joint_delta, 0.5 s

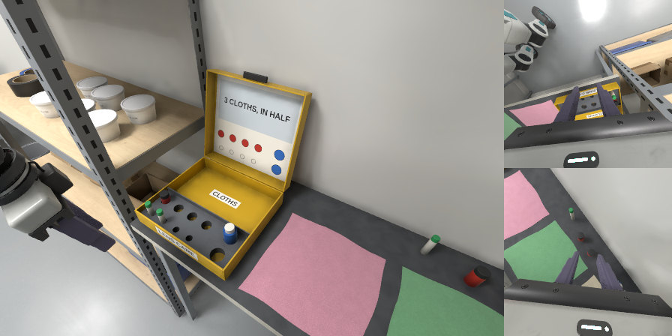R joints 131 118 -116 114 -95 84 -18, 346 -524 155, 40 12 -91, 28 -96 0, 44. L joints 78 80 -74 127 89 -80 7, 395 297 164, 20 -17 -97, 63 77 0, 43. Torso joints 374. Base. Head 3 41. Camera 154 4 551, 75 4 -66, 5 -100 0

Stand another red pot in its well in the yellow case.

R500502501500500500498500 L500499500500500499501500 B500500584 E500500
